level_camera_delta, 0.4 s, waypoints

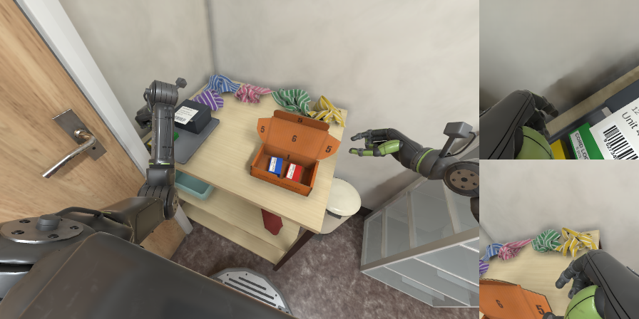R 327 379 358, -76 53 37, 44 1 90, 21, tips 15 21 124, 16 72 125, 6 43 75, -10 40 66, -22 39 60. L -307 473 532, -4 100 7, 90 7 -42, 56, tips 15 2 124, 15 -95 125, 6 -43 74, -10 -40 66, -22 -39 59. Base. Camera 1335, 0 78 62, 100 0 0

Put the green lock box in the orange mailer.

R500500500t500500500i500500500m500500500r499500500l500500500 L515520508500501500501t500500500i500500500m500500499l500500500 B500500500
